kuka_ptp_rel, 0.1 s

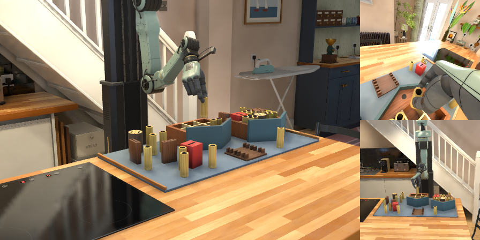R joints 4 0 133 -23 -96 59, 536 -94 1138, 34 15 -93, 41 -91 1, 12, tips 20 34 149, 21 78 150, 8 53 81, -13 50 71. Torso joints 831. Base. Camera 1713 -1405 1494, -69 68 -25, 71 71 0

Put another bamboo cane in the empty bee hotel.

PTP_REL {A1 -2.79, A2 -0.72, A3 0.61, A4 -1.65, A5 -0.81, A6 1.89}
GRIP(0.0)
